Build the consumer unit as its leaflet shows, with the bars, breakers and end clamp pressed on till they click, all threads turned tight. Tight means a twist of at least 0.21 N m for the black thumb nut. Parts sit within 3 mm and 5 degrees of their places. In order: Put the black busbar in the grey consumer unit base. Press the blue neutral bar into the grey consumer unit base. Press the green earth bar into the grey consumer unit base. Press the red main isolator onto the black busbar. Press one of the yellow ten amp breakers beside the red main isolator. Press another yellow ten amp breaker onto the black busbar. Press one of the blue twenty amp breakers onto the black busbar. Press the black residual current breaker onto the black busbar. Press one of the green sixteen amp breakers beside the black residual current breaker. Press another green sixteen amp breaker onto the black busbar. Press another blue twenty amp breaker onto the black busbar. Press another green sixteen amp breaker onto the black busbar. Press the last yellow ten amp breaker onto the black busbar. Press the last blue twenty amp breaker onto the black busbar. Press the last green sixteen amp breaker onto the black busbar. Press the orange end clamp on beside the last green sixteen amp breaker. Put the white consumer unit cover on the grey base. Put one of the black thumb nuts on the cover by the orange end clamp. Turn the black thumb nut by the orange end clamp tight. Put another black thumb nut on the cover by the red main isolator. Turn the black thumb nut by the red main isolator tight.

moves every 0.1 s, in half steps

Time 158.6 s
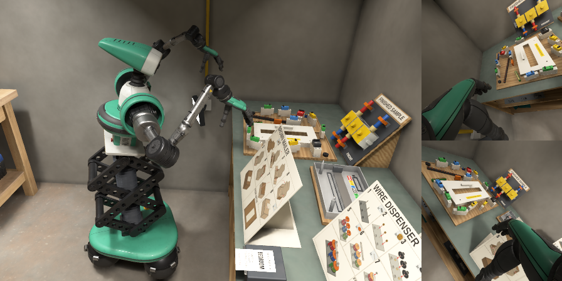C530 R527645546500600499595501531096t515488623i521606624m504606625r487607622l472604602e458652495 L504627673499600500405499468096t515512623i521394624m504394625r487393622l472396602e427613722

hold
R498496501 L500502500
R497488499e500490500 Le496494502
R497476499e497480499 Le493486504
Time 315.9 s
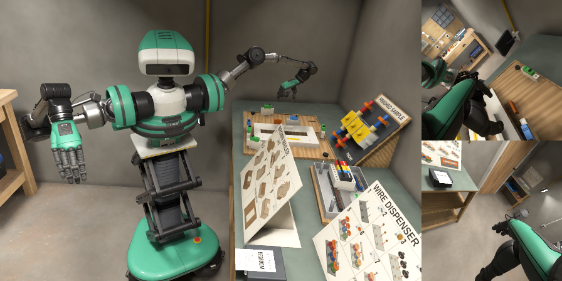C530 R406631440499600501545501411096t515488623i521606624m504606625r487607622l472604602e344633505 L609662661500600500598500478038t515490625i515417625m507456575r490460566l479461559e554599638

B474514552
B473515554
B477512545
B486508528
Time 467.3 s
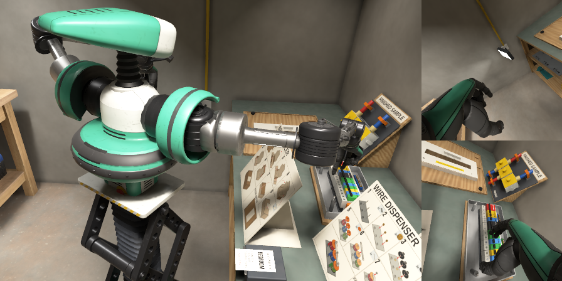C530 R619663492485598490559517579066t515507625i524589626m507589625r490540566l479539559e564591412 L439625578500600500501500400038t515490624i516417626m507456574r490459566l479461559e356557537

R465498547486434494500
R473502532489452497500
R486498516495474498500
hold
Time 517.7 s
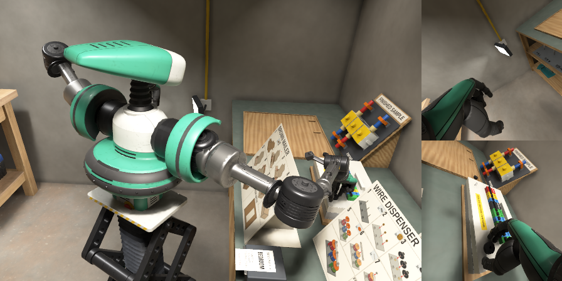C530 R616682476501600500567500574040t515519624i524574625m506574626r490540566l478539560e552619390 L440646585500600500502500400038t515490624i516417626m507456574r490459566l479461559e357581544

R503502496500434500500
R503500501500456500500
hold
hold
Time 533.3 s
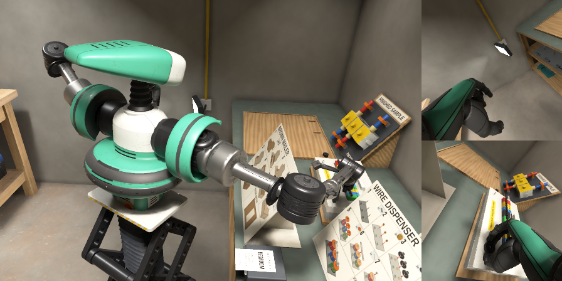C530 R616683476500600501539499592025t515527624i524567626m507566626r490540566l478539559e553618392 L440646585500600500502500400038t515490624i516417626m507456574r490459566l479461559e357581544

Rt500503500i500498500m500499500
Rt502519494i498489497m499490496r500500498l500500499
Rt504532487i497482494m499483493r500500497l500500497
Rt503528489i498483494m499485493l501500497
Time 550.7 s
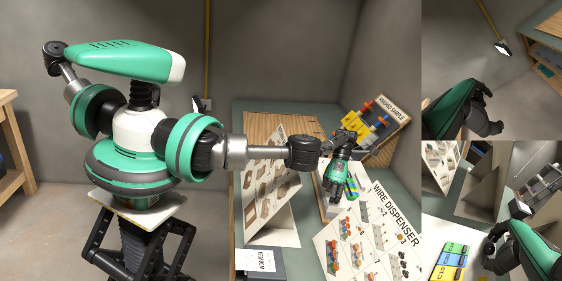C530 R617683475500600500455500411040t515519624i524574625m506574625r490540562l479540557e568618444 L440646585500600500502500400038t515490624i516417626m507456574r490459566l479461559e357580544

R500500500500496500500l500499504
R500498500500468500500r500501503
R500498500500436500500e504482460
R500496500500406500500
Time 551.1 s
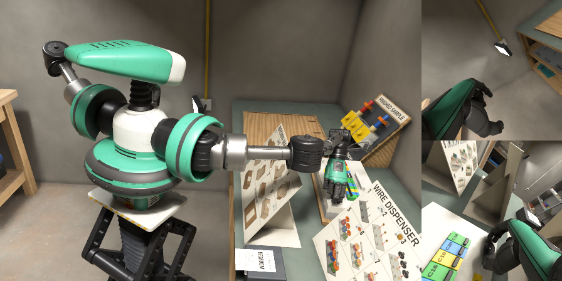C530 R617683475500600500483500401040t515519624i524575626m506574625r490540566l478539559e569616440 L440647585500600500502500400038t515490624i516417626m507456574r490459566l479461559e357580544

R500498500498392501500
R498496501498384501500
R497498499498382501500
R498498501500382500500
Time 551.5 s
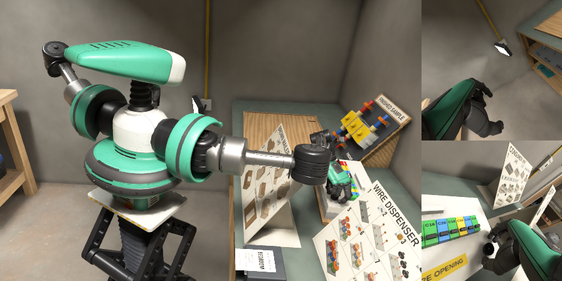C530 R617682475500600500560500420040t515519624i524575626m506574625r490540566l478539559e568614423 L440646585500600500502500400038t515490624i516417626m507456574r490459566l479461559e357581544

R498500501500382500500
R496500502500382500500
R497500499500382500500
R497500499500384500500
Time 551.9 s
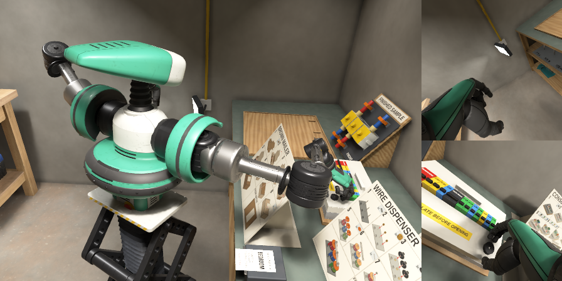C530 R617682476500600499600500490040t515519624i524575626m506574625r490540566l478539559e561616403 L440646585500600500502500400038t515490624i516417626m507456574r490459566l479461559e357581544

R496500497500386500500e452508423
R499500498502392499500
R501502497502400499500
R504500498502410499500e484506481 Le501500502
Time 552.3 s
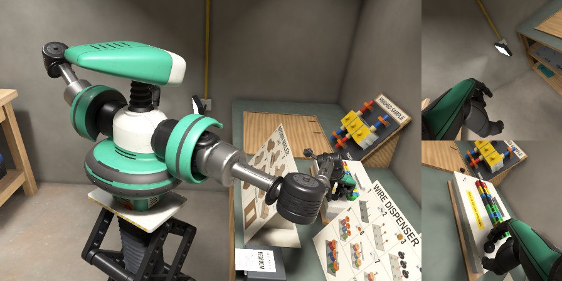C530 R616683475501600499580500560040t515519624i524575626m506574625r490540566l478539559e553616391 L440646585500600500502500400038t515490624i516417626m507456574r490459566l479461559e357581544

R502502499501418502500
R504500500503426501500
R502502499500432500500
R502500499502452499500
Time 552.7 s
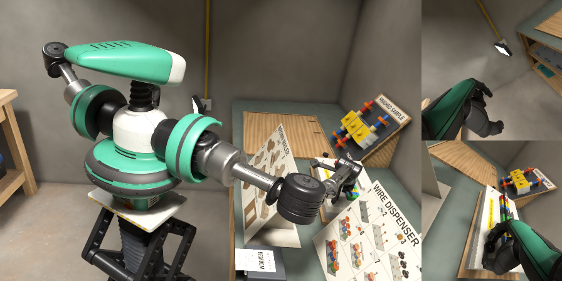C530 R616683475500600500545500589040t515519624i524575626m506574625r490540566l478539559e553617392 L440646585500600500502500400038t515490624i516417626m507456574r490459566l479461559e357581544

hold
R500500500500494500500
hold
hold
Rt500501500i500498500
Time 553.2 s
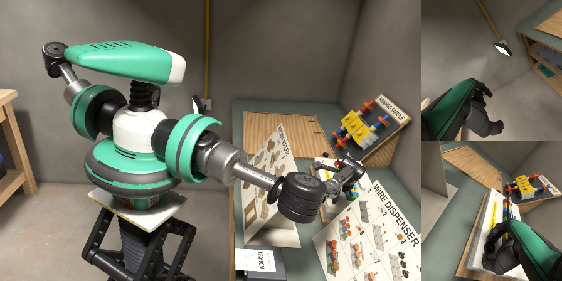C530 R616683476500600500535500594040t515519624i524574626m506574625r490540566l478539559e554617393 L440646585500600500502500400038t515490624i516417626m507456574r490459566l479461559e357581544

Rt500507500i500494500m500494501
R499498498t500510500i500494500m500490501
Rt500505500i500493500m500495500
Rt500504500i500494500m500495500
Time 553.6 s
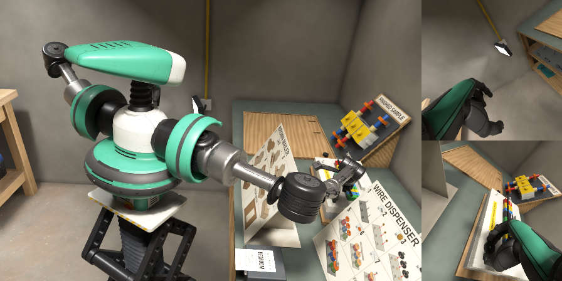C530 R616683476500600500535500594025t515527624i524567626m506568626r490540566l478539559e554617393 L440646585500600500502500400038t515490624i516417626m507456574r490459566l479461559e357581544

Rt500505499i499496499m500495498
Rt501519494i498490497m500488496r500500498l501501498
Rt503529489i498486495m499484493r500500497
Rt502521492i499489496m500487494l501501497
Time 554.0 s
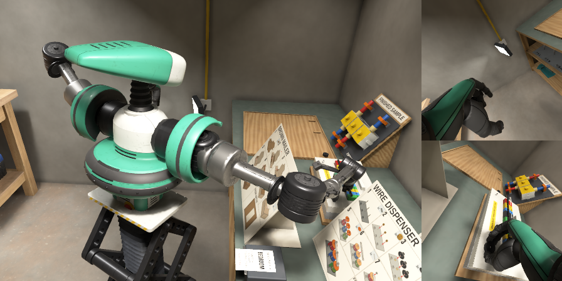C530 R616683476500600500535500594018t516532623i524565625m506566625r490540564l479540558e554617393 L440646585500600500502500400038t515490624i516417626m507456574r490459566l479461559e357581544

Rr500500497
R502498499500502500500t501518493i498490497m500488495r500500497l500500498
R500498500500514500500t501517494i498491497l500500498
R500498500500530500500m499489495r500500497l500500498
R500498500500546500500m500489496l500501498
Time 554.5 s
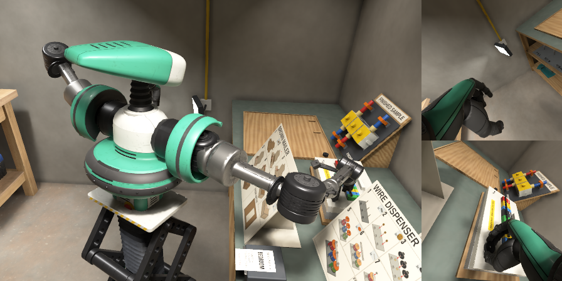C530 R616683476500600500544500590019t516531623i524564625m506565625r490540560l479540555e553617392 L440646585500600500502500400038t515490624i516417626m507456574r490459566l479461559e357581544

R500498500500558500500t501517494r500501497l500501498
R500496500502564499500l500501498
R500498500503566501500r500501498l500501498e499504498 Le501500502
R500498500501570502500
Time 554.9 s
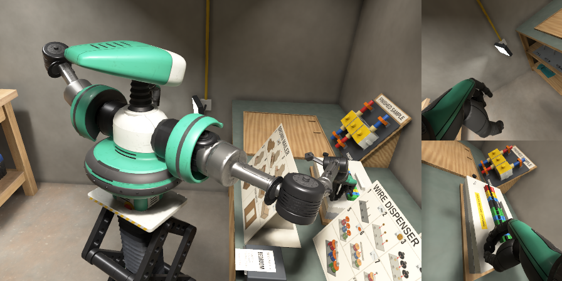C530 R616683476500600500577500563019t516531623i524565625m506566625r490541557l478541552e552617391 L440646585500600500502500400038t515490624i516417626m507456574r490459566l479461559e357581545

R500498500500574500500
R500498500500588500500r500501499
R500498500500606500500
R503498501500618500500
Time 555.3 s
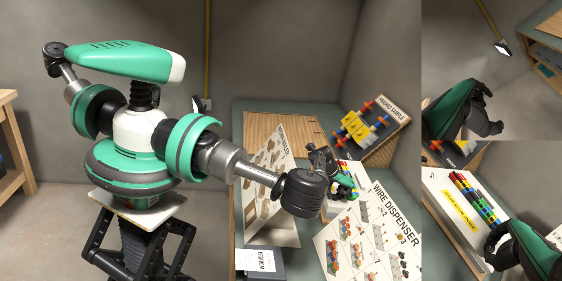C530 R617683476500600500598500517019t516531623i524565625m506565625r490542556l478542551e557616397 L440646585500600500502500400038t515490624i516417626m507456574r490459566l479461559e357581545

R502498499500622500500
R504498498500622500500e546486603
R503498496500622500500 Le501494497
R503496496500622500500
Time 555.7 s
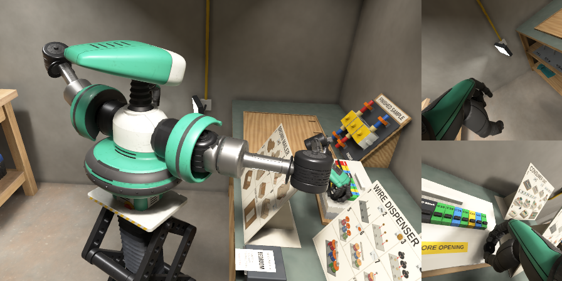C530 R617683476501600500571500430019t515529623i524563624m506564625r490542556l478542551e566614417 L440647585500600500502500400038t515490624i516417626m507456574r490459566l479461559e357581544

R501498497500622500500t502520493i499493498m500491496r499501500
R501498497501622502500
R500498496501622502500
R500498496501614502500
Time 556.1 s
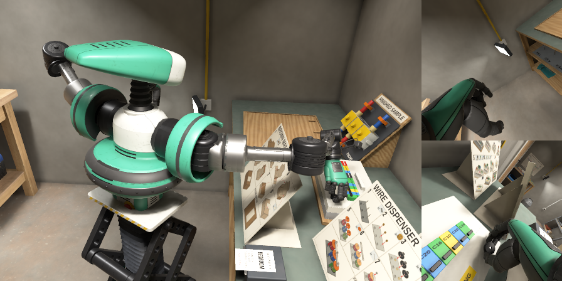C530 R617683476500600500495500400019t515529623i524563624m507564625r490543556l478542551e569616437 L440646585500600500502500400038t515490624i516417626m507456574r490459566l479461559e357580544

R500498496502598499500
R498498496502566499500
Rt502519494i499494498
hold
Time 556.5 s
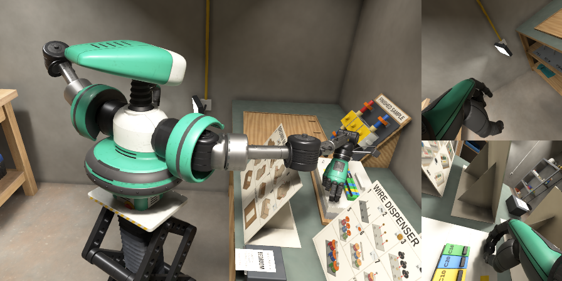C530 R617683476500600499449499414019t515530623i524563625m507565625r489543556l478542551e568619445 L440646585500600500502500400038t515490624i516417626m507456574r490459566l479461559e357580544

hold
Rt502512497i499496499m499494498
Rt500503500i500499500m500499500
R501496497t500499500i500501500m500501500
Ri500502500m501502500
Rt500499499i500503500m500502500
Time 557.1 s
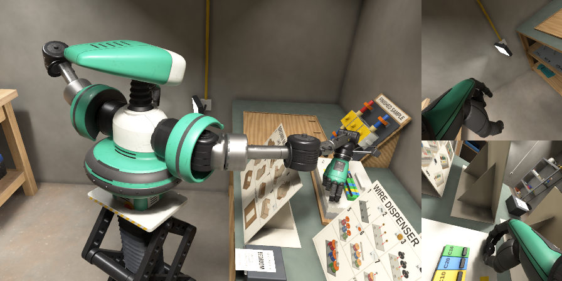C530 R617682475500600499449500414024t514527624i524564625m507566625r489543556l478542551e568618445 L440646585500600500502500400038t515490624i516417626m507456574r490459566l479461559e357580544

R500500500t500499499i500503500m500503500
Rt500494500i500507500m500507500r500499502l500499501
Rt501492501i500507501m500507500r500498504l501498505
Rt501494501i500506501r500499503l500499503
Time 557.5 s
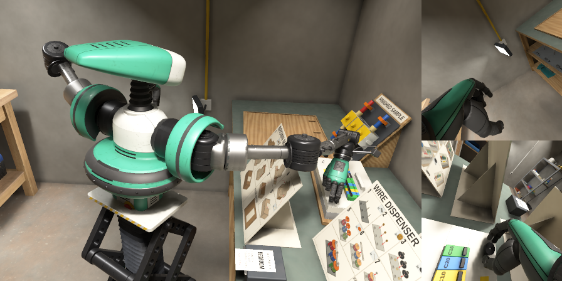C530 R617683475500600500449500414035t515522624i524571625m507572625r490542558l478541553e568618445 L440646585500600500502500400038t515490624i516417626m507456574r490459566l479461559e357580544

Rr500499506l501498503
Rl501498503
Ri500501500r500499505
R500500500500492500500r500500502
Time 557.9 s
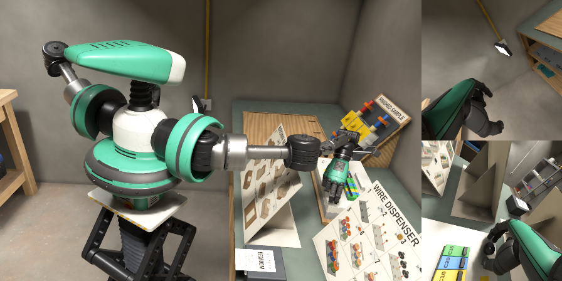C530 R617683475500600500449500414040t515519624i524574626m507574625r490540564l479538557e568618445 L440646585500600500502500400038t515490624i516417626m507456574r490459566l479461559e357580544

R500498500500462500500r500500502l500500501e503486479
R500498500500428500500l500500501
R499496498498400501500
R499498498498388501500l501501501
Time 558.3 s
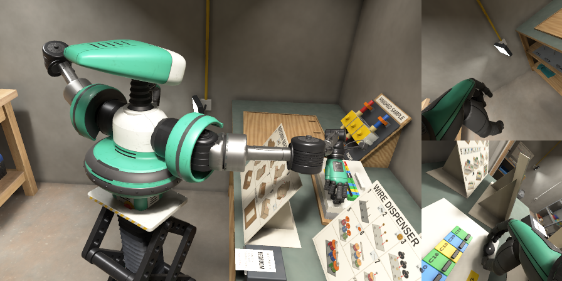C530 R617682475500600500501500400040t515519624i524574626m507574625r490540566l478538559e569616437 L440647585500600500502500400038t515490624i516417626m507456574r490459566l479461559e357580544

R498496501500382500500
R498498501500380500500
R498498501500380500500
R498500501497380499500
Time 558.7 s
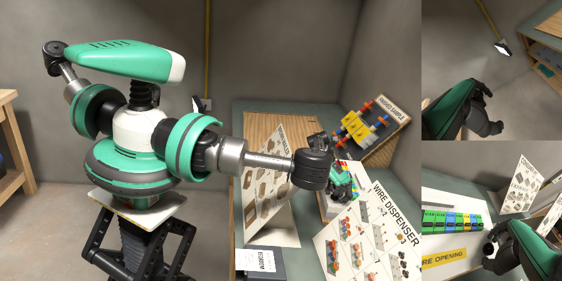C530 R617682475500600500575500434040t515519624i524574626m507574625r490540566l479539559e566615418 L440646585500600500502500400038t515490624i516417626m507456574r490459566l479461559e357580544

R496500500499380498500
R496500500500380500500
R497500499500380500500e448510407
R499500498500382500500
